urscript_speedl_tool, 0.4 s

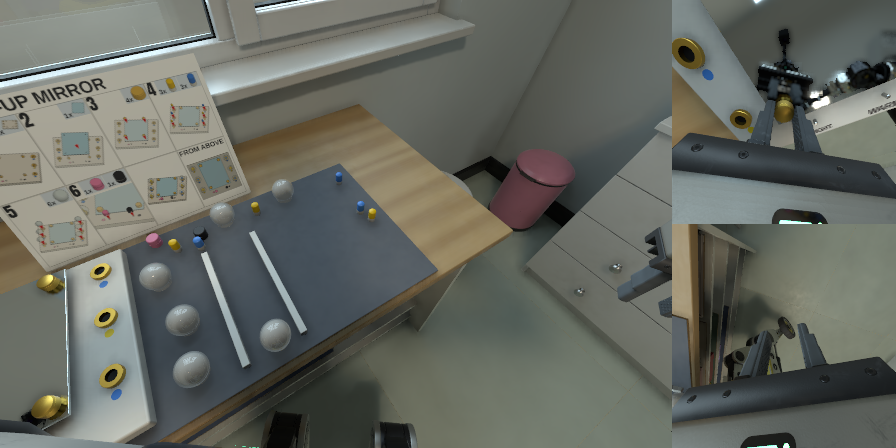R 403 354 154, 0 100 0, 89 0 -45, 36. L -521 440 -35, 0 100 0, 99 0 -14, 24. Base. Head 5 52. Camera 509, 0 79 62, 100 0 0

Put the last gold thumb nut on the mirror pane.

speedl(in_tool([0.000, 0.000, 0.000, 0.00, 0.00, 0.00]), a=5) # right
rq_move(172) # right
speedl(in_tool([0.002, 0.000, 0.001, 0.01, 0.00, 1.02]), a=5) # left
rq_move(254) # left
set_base([0.000, 0.000, 0.000])
set_head([0.00, 0.00])
